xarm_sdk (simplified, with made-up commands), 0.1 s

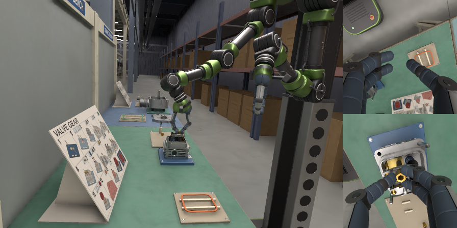R 565 50 151, 5 1 -100, 99 -15 5, 5, tips 0 -13 145, 12 10 146, -12 8 147. L 359 381 320, 0 0 -100, 50 87 0, 20, tips 0 19 145, 12 -18 146, -12 -18 147. Base. Camera 756 1094 437, -14 -97 -19, -99 13 6
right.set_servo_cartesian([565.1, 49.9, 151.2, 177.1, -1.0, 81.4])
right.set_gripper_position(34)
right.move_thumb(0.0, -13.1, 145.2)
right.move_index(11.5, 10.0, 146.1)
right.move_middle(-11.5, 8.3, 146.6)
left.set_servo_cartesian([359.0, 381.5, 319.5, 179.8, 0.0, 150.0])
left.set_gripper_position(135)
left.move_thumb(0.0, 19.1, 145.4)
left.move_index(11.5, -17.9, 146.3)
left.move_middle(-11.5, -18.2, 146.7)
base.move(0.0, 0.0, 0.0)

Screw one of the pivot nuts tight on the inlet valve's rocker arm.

right.set_servo_cartesian([565.6, 51.2, 151.1, 179.5, -0.3, 45.4])
right.set_gripper_position(0)
right.move_thumb(0.0, -4.8, 142.3)
right.move_index(11.5, 4.9, 144.1)
right.move_middle(-11.5, 1.4, 143.8)
left.set_servo_cartesian([359.1, 381.6, 319.5, 179.7, 0.0, 150.0])
left.set_gripper_position(134)
left.move_thumb(0.0, 18.8, 145.6)
left.move_index(11.5, -17.5, 146.4)
left.move_middle(-11.5, -18.1, 146.7)
base.move(0.1, 0.1, 0.0)
